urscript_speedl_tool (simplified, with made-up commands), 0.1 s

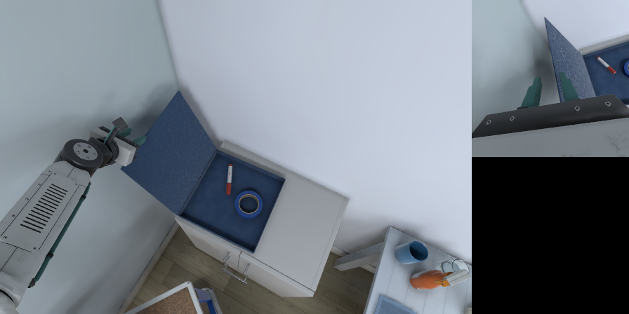R -282 677 408, 21 67 71, 89 17 -43, 36. Camera 1048, 1 89 45, 100 -1 0

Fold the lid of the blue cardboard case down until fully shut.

speedl(in_tool([-0.073, 0.042, 0.069, 0.00, 0.00, 0.00]), a=5)
rq_move(171)
